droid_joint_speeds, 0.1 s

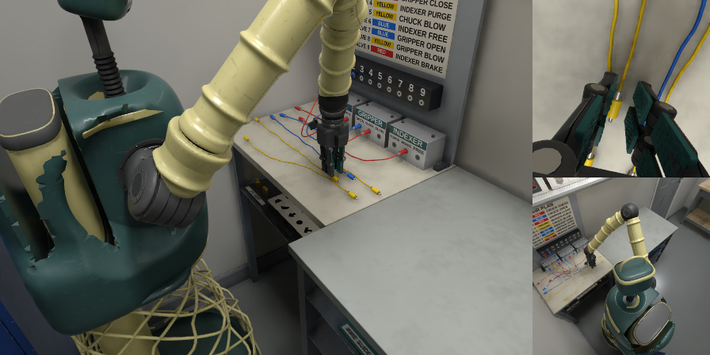R joints 142 12 29 123 -48 -37 148, 593 -68 909, 0 0 -100, 100 1 0, 21. Torso joints 578. Base. Camera -24 -911 1585, 35 75 -56, 88 -47 -9

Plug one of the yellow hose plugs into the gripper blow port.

[-0.05, -0.06, -0.05, 0.01, -0.03, 0.10, 0.02, 0.82, -0.001, 0.000, 0.000, 0.00]
